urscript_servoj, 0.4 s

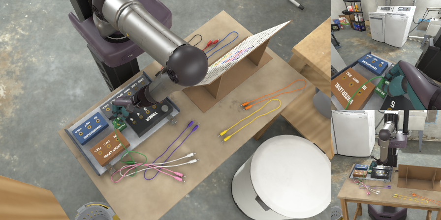R joints 0 79 -5 123 105 -33 76, 196 -177 50, 15 -53 -83, -96 -27 -1, 0, tips 14 37 125, 16 58 127, 7 45 65, -10 42 59, -21 41 53. Torso joints 867. Base. Camera 677 -249 1149, -33 21 -92, 63 77 -5
servoj([-0.0024, 1.3793, -0.0880, 2.1547, 1.8299, -0.5841, 1.3256])
rq_move(255)
set_thumb([0.014, 0.037, 0.125])
set_index([0.016, 0.058, 0.127])
set_middle([0.007, 0.045, 0.065])
set_ring([-0.010, 0.042, 0.059])
set_little([-0.021, 0.041, 0.053])
set_torso([0.867])
set_base([0.000, 0.000, 0.0000])

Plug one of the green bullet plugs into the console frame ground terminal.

servoj([-0.0027, 1.3924, -0.0895, 2.1448, 1.8257, -0.5808, 1.3305])
set_thumb([0.015, 0.046, 0.122])
set_index([0.017, 0.048, 0.124])
set_ring([-0.010, 0.042, 0.058])
